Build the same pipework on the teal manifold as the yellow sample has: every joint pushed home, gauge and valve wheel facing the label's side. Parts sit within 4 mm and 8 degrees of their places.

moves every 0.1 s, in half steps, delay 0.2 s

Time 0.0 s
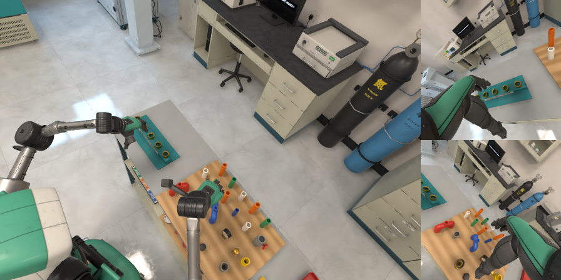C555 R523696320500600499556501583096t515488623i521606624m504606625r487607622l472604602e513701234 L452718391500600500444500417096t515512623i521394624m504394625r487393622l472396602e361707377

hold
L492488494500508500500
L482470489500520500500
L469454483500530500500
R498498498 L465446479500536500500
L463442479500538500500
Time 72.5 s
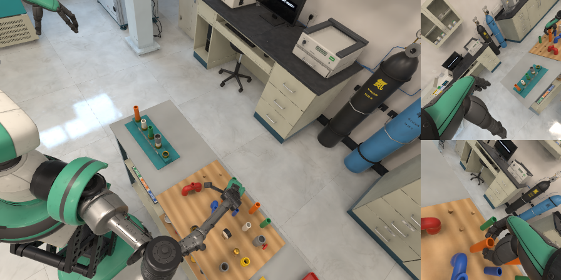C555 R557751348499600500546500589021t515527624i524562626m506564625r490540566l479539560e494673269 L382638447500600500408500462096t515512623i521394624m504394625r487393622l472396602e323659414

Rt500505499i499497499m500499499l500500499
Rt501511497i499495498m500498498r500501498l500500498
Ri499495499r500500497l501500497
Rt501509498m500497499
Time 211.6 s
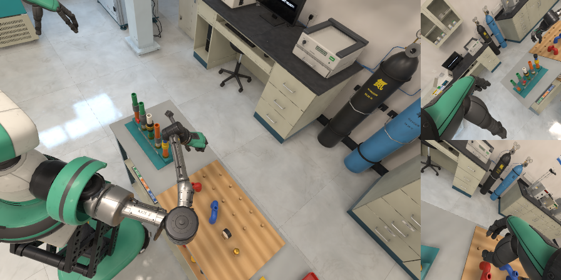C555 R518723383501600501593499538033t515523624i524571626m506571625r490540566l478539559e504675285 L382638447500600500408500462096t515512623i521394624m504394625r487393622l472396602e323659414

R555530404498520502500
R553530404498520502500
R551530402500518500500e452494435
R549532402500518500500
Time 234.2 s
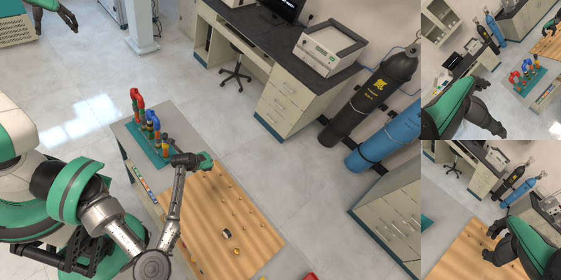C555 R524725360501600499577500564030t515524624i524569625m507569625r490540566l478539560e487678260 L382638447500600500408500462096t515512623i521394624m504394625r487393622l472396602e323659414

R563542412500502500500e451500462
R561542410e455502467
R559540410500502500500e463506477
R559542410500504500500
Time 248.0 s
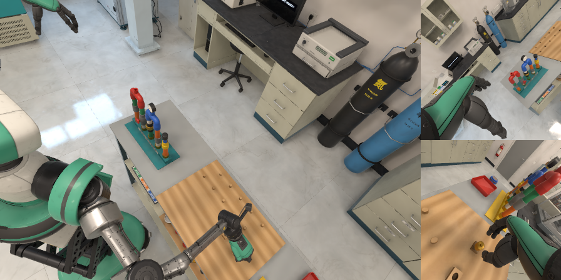C555 R569756290500600499570500428036t514521624i523572626m507572626r490540566l478539559e483688258 L382638447500600500408500462096t515512623i521394624m504394625r487393622l472396602e324660414

hold
R498510500
R498522502t501503500i500496500m500496500
R500534502t501506500i500494500m500494500
R500538502500500498500i500494500m500494500
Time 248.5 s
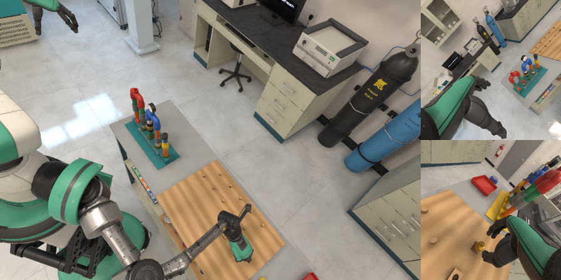C555 R568757290500600499570499428036t514521624i523572626m507572626r490540566l478539559e484689259 L382638447500600500408500462096t515512623i521394624m504394625r487393622l472396602e324660414

R500534500t500505500i500494500m500494500
R500524500t500504500i500494500m500494500e502508504
R500514500t500504500i500494500m500494500e502510504
R500508500t500499500i500498500m500494500
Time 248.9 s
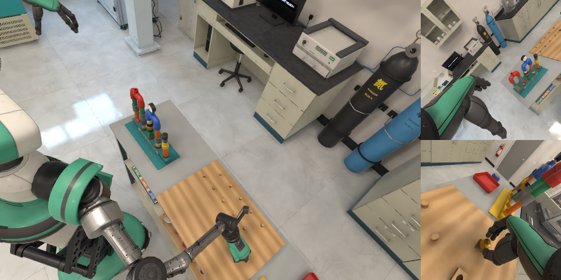C555 R569764290501600499570499428021t515528624i523564626m507565626r490540566l478539559e485690260 L383638447500600500408500462096t515512623i521394624m504394625r487393622l472396602e324660414

Rt500504499i500497499m500498499
Rt501510497i499496498m500498498r500500498l501500498
Rt501513497i499495498m500497498r500500497
Rt501510498i499496499l501501497
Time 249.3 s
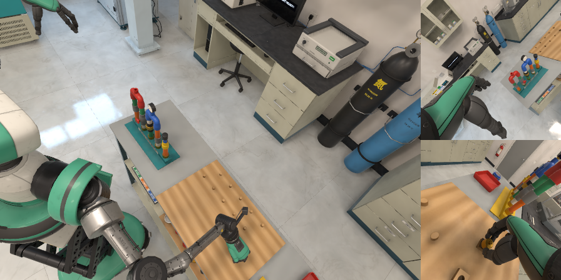C555 R569766290501600499570499428018t515528625i524561626m507561626r490540566l478539559e485691260 L382638447500600500408500462096t515512623i521394624m504394625r487393622l472396602e324660414

Rt501508498i499495498r500500497
R500490500t501508498m499496498r500500497l500500498
R500476500i499494498l500500498
R498456510t501509498r500500497l500500498
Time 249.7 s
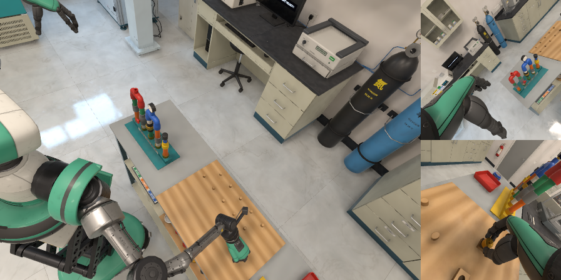C555 R569766290501600499570499428017t515529624i523562625m507562626r490540562l479540556e485691260 L382638447500600500408500462096t515512623i521394624m504394625r487393622l472396602e324660414

R497440524498496500500l500501498
R493432548500492500500t501510497r500501497l500501498
R490434574500486500500t501511497i499494498m500496498l500501498
R489442596500482500500t501512497i499493498l500501498e523496521
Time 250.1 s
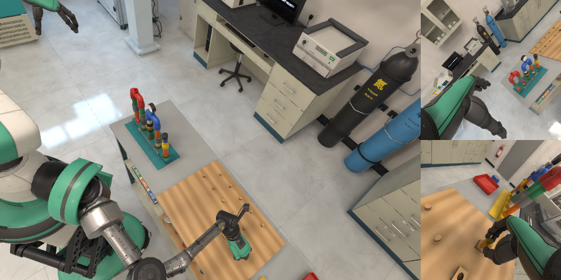C555 R568756293501600499571498430017t515529624i523562625m506561625r491540559l479540553e485688259 L382638447500600500408500462096t515512623i521394624m504394625r487393622l472396602e324660414

R485448609500478502500m500495498r499501499e529500529
R483452611500476502500
R479456609500474500500r499501499
R473460609500472500500
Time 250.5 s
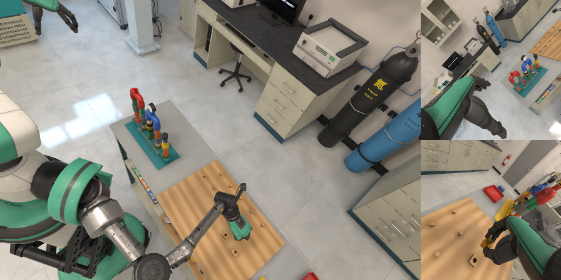C555 R566745313501600499580499440017t515530624i524562625m506561625r490541557l478542551e490687265 L382638447500600500408500462096t515512623i521394624m504394625r487393622l472396602e324659414

R471458609500472500500
R469458609500470500500e529496539
R465458607502470500500
R461458605502468502500
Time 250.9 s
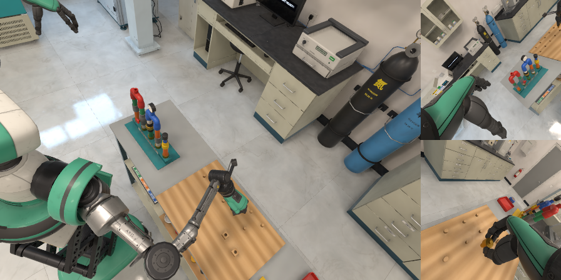C555 R561737335501600498590498456017t515530624i524562625m506561625r490542556l478542551e496685272 L382638447500600500408500462096t515512623i521394624m504394625r487393622l472396602e324659414

R459456603500466502500
R455458603500466500500
R451458602500466500500
R447458600500464500500
